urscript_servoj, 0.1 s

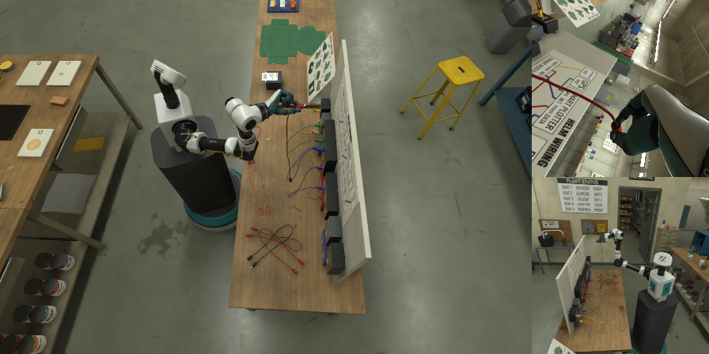R joints 103 35 86 54 -109 -81, 502 -427 730, 92 -32 -25, 33 94 1, 3, tips 15 35 124, 16 60 125, 7 45 62, -10 43 56, -22 42 51. Torso joints 324. Base. Camera 207 -1106 1562, 10 46 -88, 95 -30 -5
servoj([1.8013, 0.6148, 1.5026, 0.9387, -1.8947, -1.4120])
rq_move(248)
set_thumb([0.015, 0.035, 0.124])
set_index([0.016, 0.060, 0.125])
set_middle([0.007, 0.045, 0.062])
set_ring([-0.010, 0.043, 0.056])
set_little([-0.022, 0.042, 0.051])
set_torso([0.324])
set_base([0.000, 0.000, 0.0000])

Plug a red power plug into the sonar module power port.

servoj([1.7294, 0.6636, 1.5654, 0.9799, -1.8732, -1.3857])
rq_move(255)
set_thumb([0.019, 0.067, 0.109])
set_index([0.023, 0.027, 0.107])
set_ring([-0.011, 0.043, 0.056])
set_base([0.000, 0.000, 0.0001])
